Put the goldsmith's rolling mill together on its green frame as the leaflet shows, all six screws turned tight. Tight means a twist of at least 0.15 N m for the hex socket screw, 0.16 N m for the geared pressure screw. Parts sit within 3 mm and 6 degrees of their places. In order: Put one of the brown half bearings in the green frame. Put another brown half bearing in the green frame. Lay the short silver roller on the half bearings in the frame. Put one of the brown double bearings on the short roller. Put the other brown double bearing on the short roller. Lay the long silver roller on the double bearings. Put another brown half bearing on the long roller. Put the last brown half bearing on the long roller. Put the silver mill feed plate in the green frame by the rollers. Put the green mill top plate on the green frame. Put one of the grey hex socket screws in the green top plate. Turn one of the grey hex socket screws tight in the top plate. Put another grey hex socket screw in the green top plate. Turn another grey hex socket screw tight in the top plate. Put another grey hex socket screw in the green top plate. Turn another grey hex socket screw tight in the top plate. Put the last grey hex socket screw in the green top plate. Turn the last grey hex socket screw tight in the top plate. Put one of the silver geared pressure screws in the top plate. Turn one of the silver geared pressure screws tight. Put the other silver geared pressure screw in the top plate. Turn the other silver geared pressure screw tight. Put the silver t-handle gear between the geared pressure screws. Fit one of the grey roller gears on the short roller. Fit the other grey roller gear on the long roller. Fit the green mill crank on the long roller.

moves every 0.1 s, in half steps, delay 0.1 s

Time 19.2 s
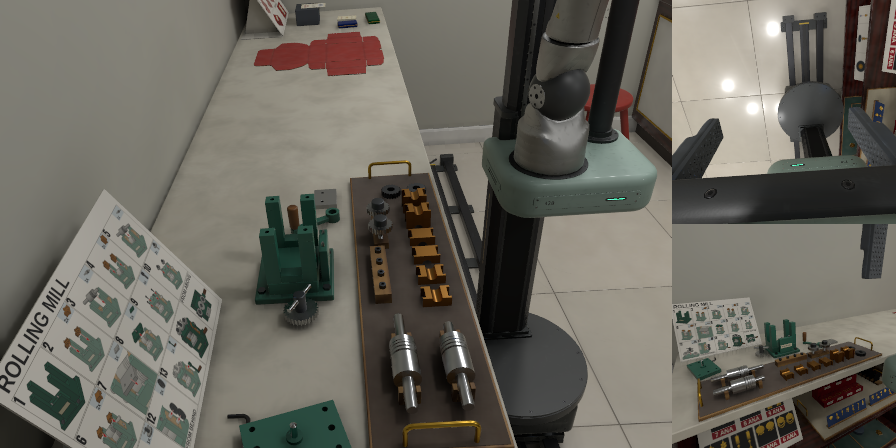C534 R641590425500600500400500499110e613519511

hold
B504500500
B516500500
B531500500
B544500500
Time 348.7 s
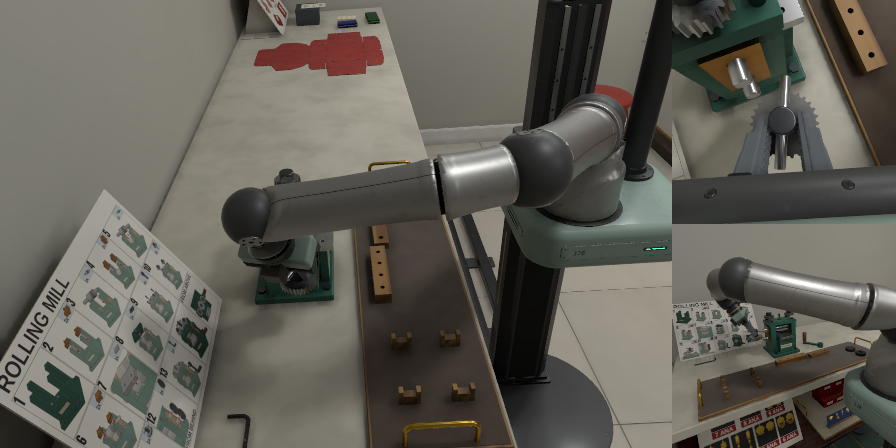C534 R475646435514584552597500474022e556589407

R498392516500488500500
R498394524500488500500e511452514
R495402538501486499500
R491414554501482499500
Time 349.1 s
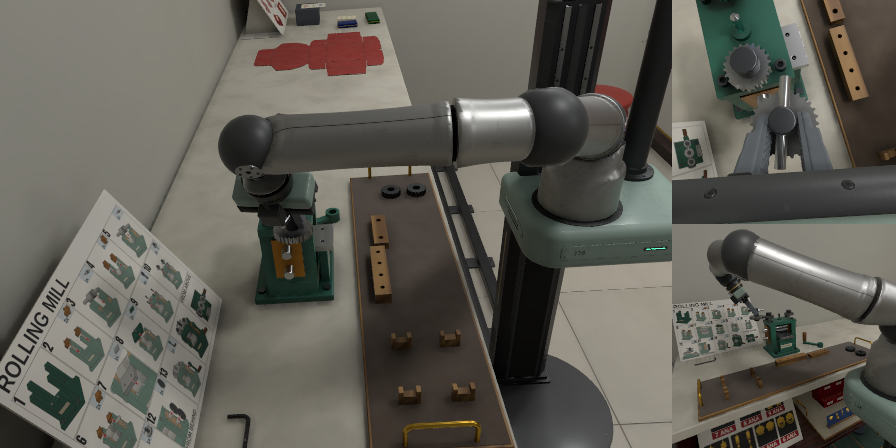C534 R475623439509584553599500483022e559577409

R486436575500480500500
R483460589501478501500
R483496595501476501500
R486524589500476500500
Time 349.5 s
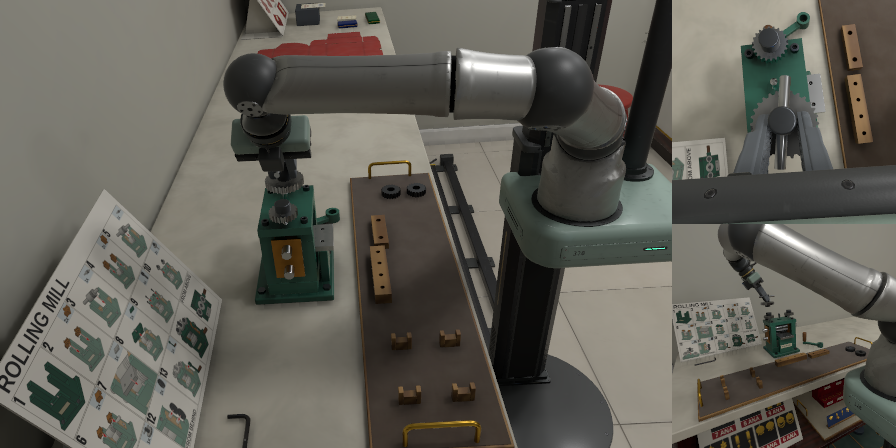C534 R471611456500584554600500499022e561567414

R489536566500480500500
R492534538501488501500
R497522514501494501500
R500508503
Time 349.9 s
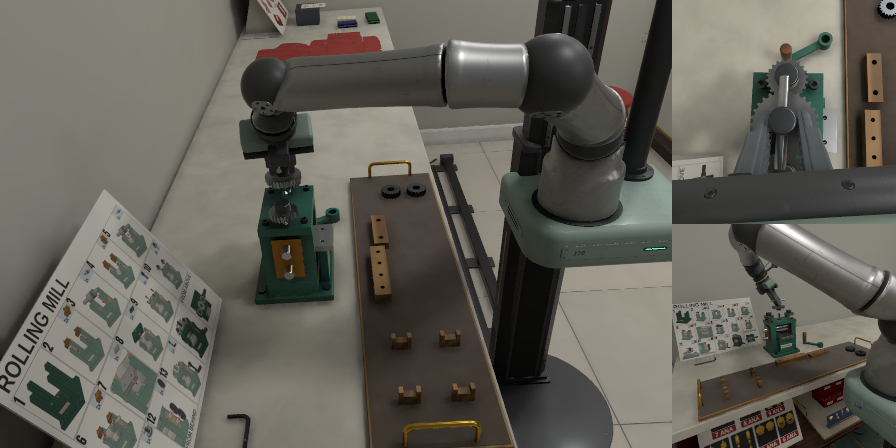C534 R469618469493584554599501512022e561563416

R500500500
hold
hold
hold
R500504500e497510494
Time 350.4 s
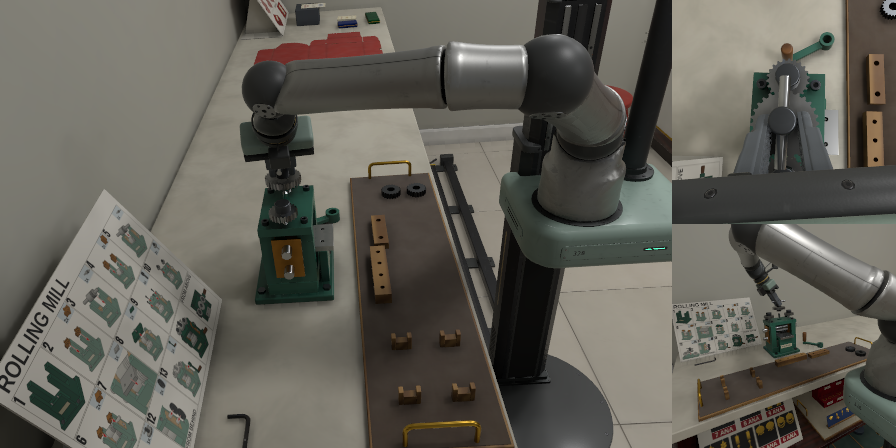C534 R469618469493584554599501512022e561564416

R500512500
R500514500
R500512500
R500514500
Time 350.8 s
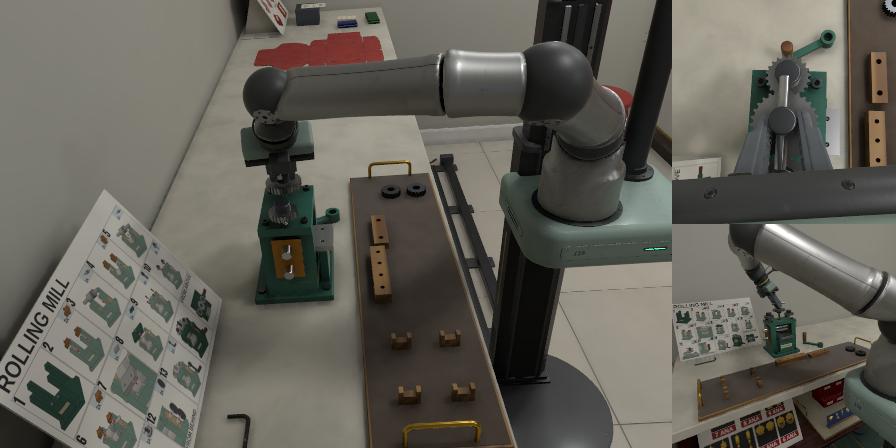C534 R469621469493584554599501512022e561565415

R500520500
R500524500
R500522500
R500514500
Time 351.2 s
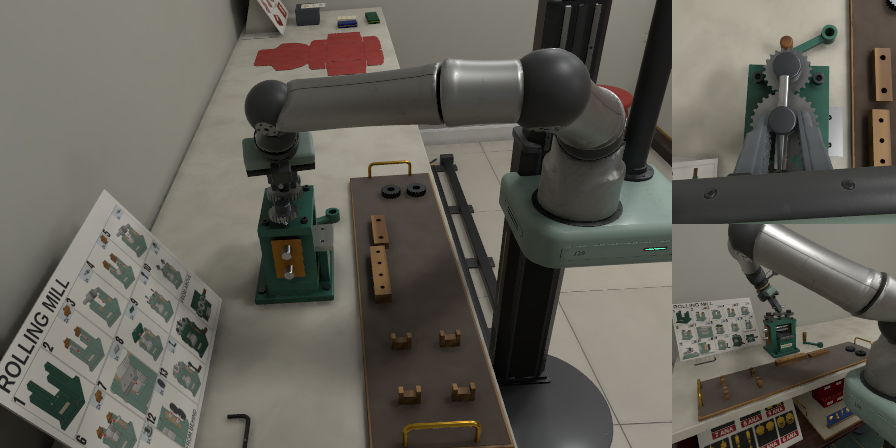C534 R469626469493584554599501512022e560567415

R500508500
hold
hold
R500502500500500500512
hold
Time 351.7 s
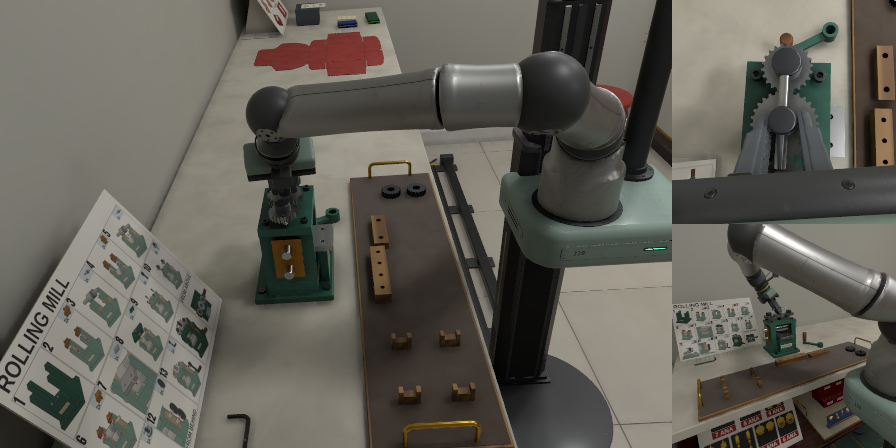C534 R469627469493584554599501512022e560568414

hold
hold
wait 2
R501492496
R502482490
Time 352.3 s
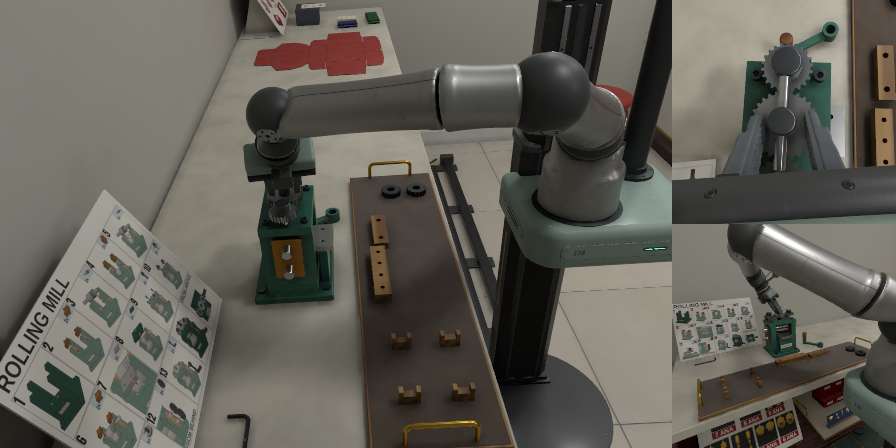C534 R469628469493584554599501512034e560568414

R504468485499498499500
R509460486496494499500
R523458506486484497500
R536466529479474495500
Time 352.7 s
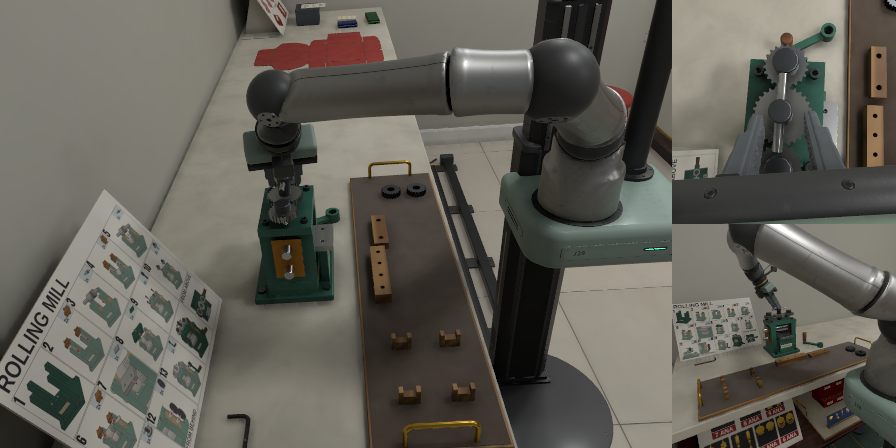C534 R471620466492585551599500516034e563564415

R547480552472464491500
R556498563469458488505
R558516569468456487500
R560532567469456483510
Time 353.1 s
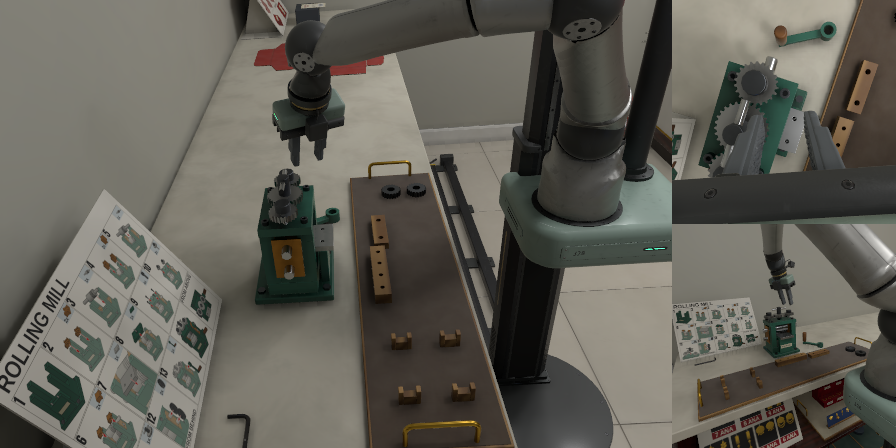C534 R482618478487595528590500543034e572544429

R559542566471456478500
R559548563472456477515e478470589
R557554562473456476500e462490570
R556560560475456474505
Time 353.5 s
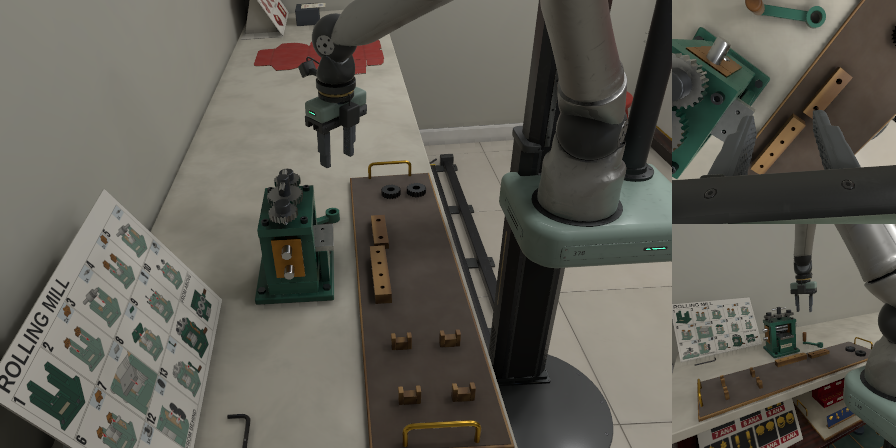C534 R495627492497600504571500571049e571531452

R556562560479456473500
R559562560482454470504
R556562560485454467500
R554564562486456466500
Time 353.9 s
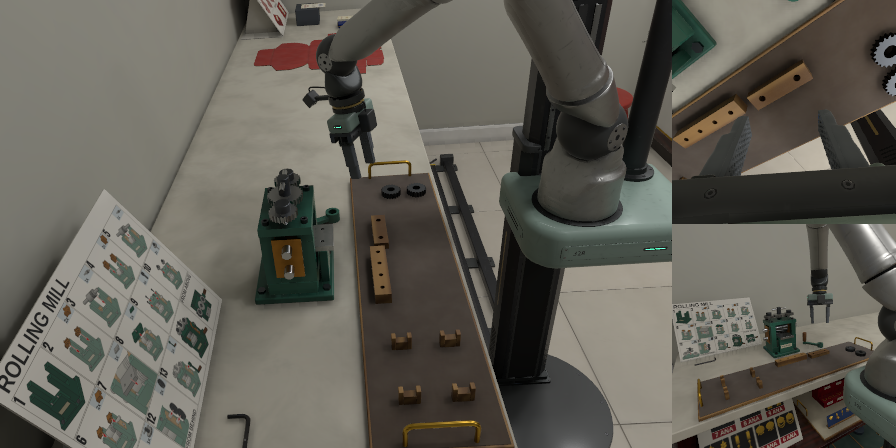C534 R507641506520598491543500590058e558535463

R556564563489456466500
R556562566492456466500
R557562567496456465500
R556560569500456466500
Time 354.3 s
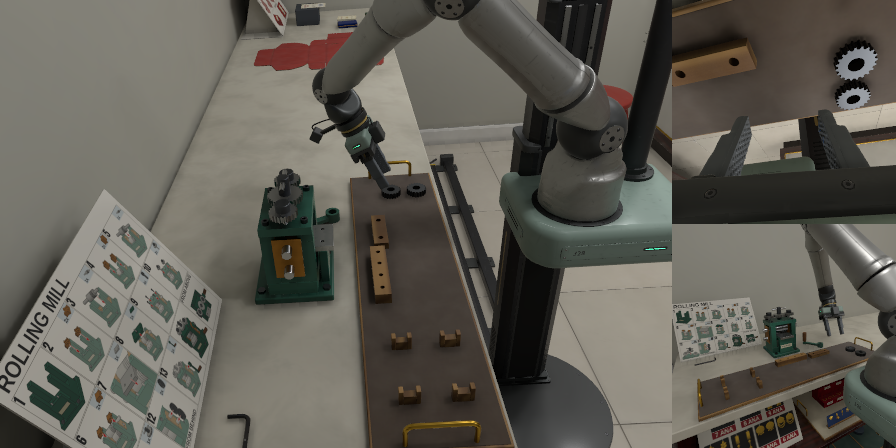C534 R520655520547588495510500599058e542546470

R554554570502458467500
R550546566503460469500
R538532550505470476500
R524520533506480486500
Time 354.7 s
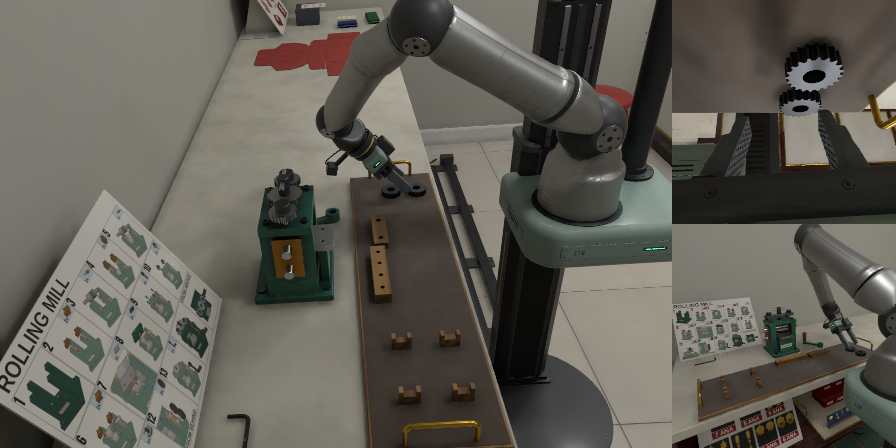C534 R531667534566574513479501598058e530560472

R511508517503490494500
hold
R500500500
hold
hold
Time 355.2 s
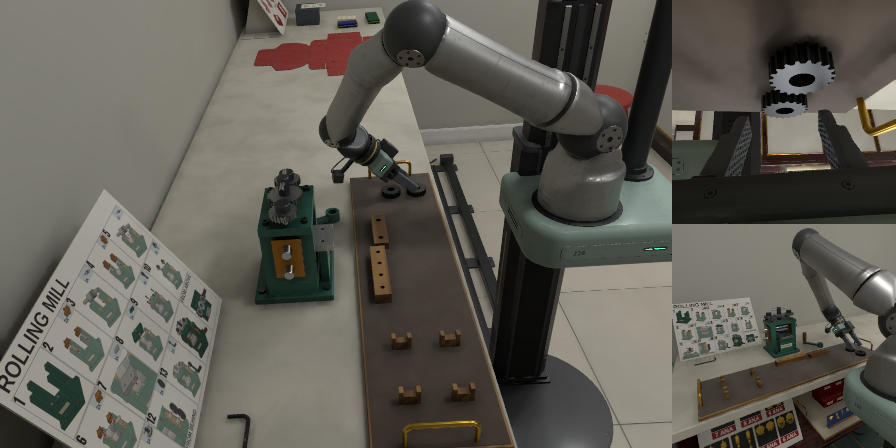C534 R533668538568571519473500596058e527564471

hold
R507506502e496508496
R514514506
R520522506
R523524506
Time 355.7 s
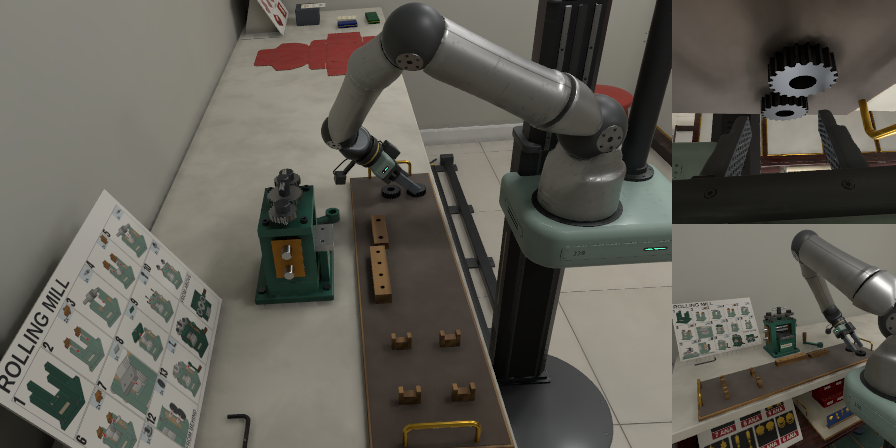C534 R535670538568571519473500596058e527565471

R518518504
R511510503
hold
R501502501
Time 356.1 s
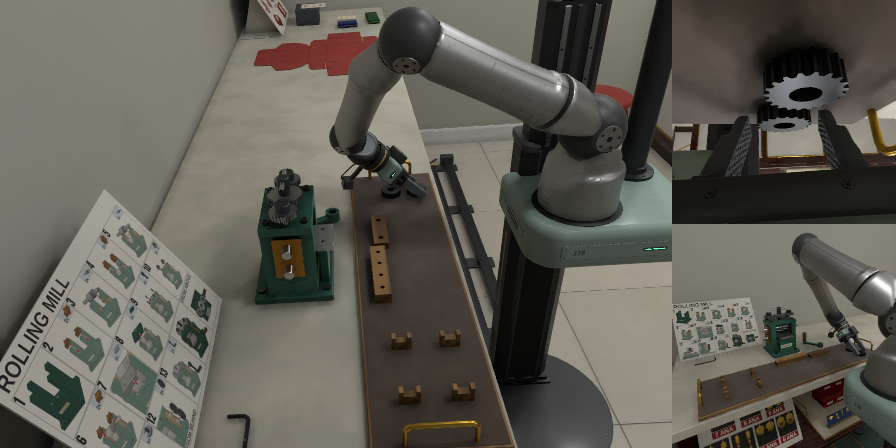C534 R539674539568571519473500596058e526566472

hold
hold
R500500500500500500460
R500500500500500500460
R500500500500500500460
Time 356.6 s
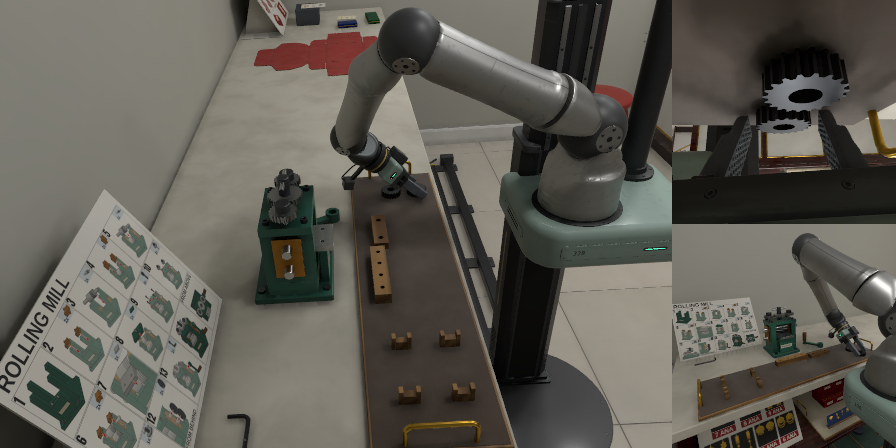C534 R539674539568571519473500596047e525567472

R501500499500500500490
R501498499500500500490
R499492496501502501490
R495484486500504503500
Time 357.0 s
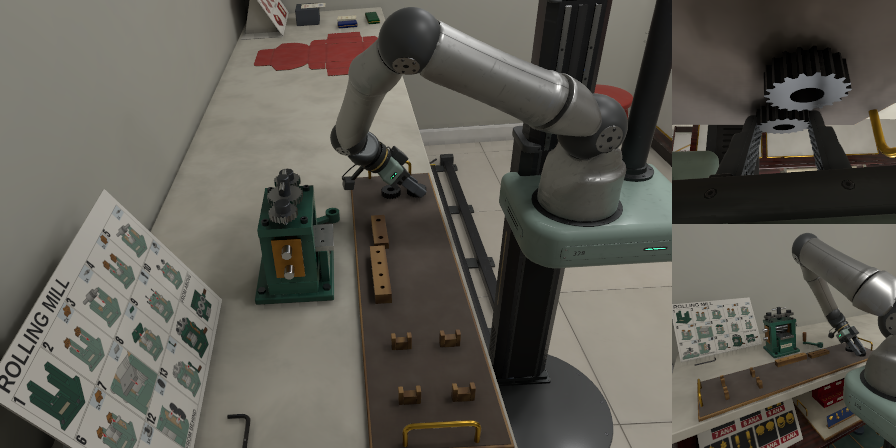C534 R539674539568571519474500596040e526566472

R486474463497512511500
R477462439496522518500
R467458420495530524500
R459460406497536528500
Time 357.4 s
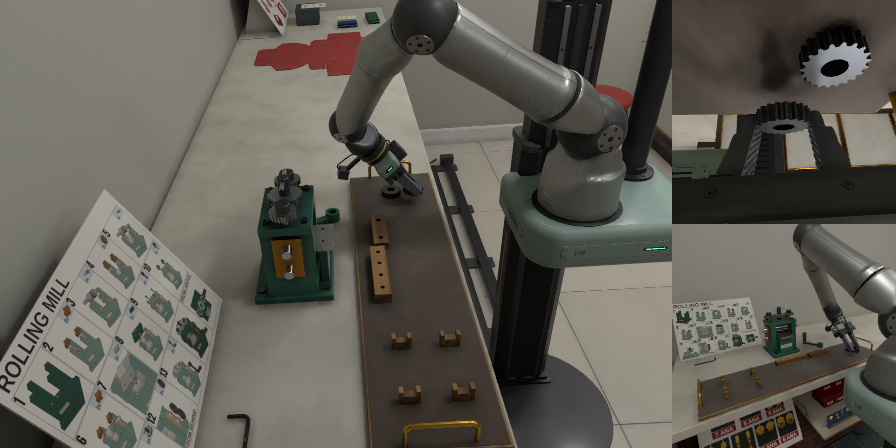C534 R535667529562578509485500599040e531559470

R453462400500538531500
R452462399501538533500
R450464400502538534500
R449468402505540534500
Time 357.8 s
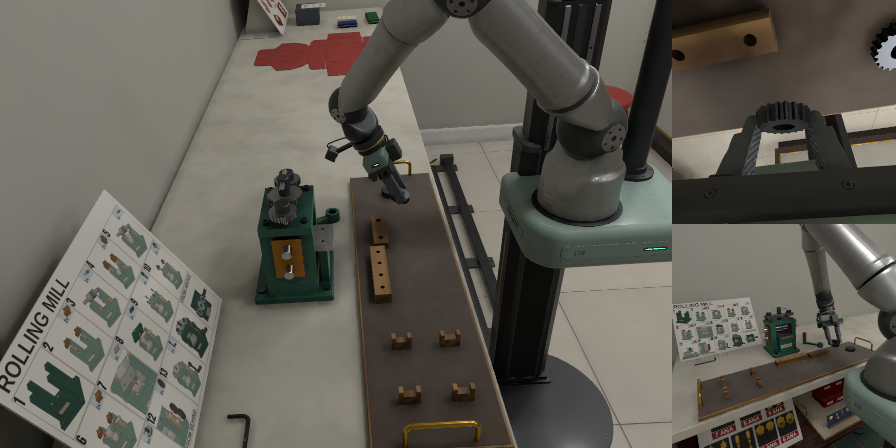C534 R525659507542591495514499599040e544544465

R446470402508540531500e570460460
R448474403511540531500e568468456
R448478403512540533500e566476453
R446482405515540533500e563484447
